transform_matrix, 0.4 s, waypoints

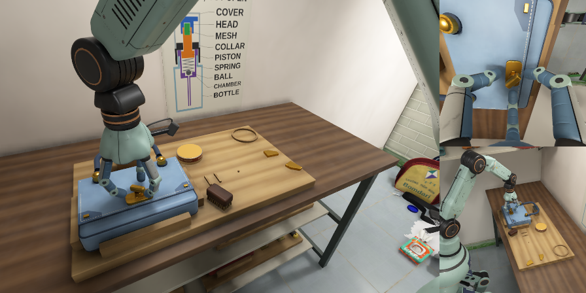R 395 263 121, -1 0 -100, -91 42 1, 43, tips 0 -29 146, 25 15 146, -26 15 147. Base. Camera 12 278 462, 73 -40 -56, -45 -89 4
matrix: -0.418 -0.908 -0.007 0.395 -0.908 0.418 -0.003 0.263 0.006 0.005 -1.000 0.121; gripper: 0.043; thumb: 0.000 -0.029 0.146; index: 0.025 0.015 0.146; middle: -0.026 0.015 0.147
base: 0.000 0.000 0.000

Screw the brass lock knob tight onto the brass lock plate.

matrix: 0.341 -0.940 -0.008 0.396 -0.940 -0.341 -0.003 0.263 0.000 0.009 -1.000 0.121; gripper: 0.035; thumb: 0.000 -0.025 0.146; index: 0.021 0.013 0.146; middle: -0.022 0.012 0.147
base: 0.000 0.000 -0.001
